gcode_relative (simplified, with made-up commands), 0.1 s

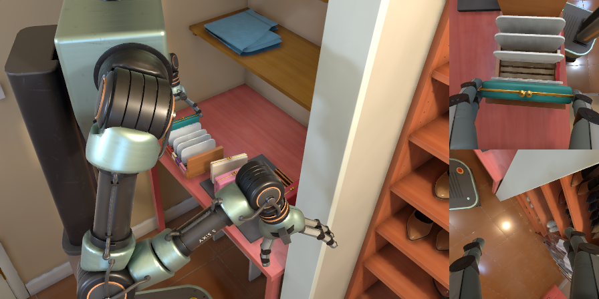R 362 -265 398, 41 0 -91, 91 -5 41, 126, tips 0 -75 146, 12 74 147, -12 74 147. L 183 593 113, 16 -28 -95, -93 -36 -5, 126, tips 0 83 141, 12 -75 146, -12 -76 146. Base. Camera 112 -795 1185, 13 74 -66, 99 -17 0

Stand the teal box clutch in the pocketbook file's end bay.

T2 G91 G1 X0.3 Y-0.3 Z0.8
T2 M100 (thumb) 0.0 3.2 -2.3
T2 M100 (index) 0.0 -4.5 -2.9
T2 M100 (middle) 0.0 -4.3 -2.5
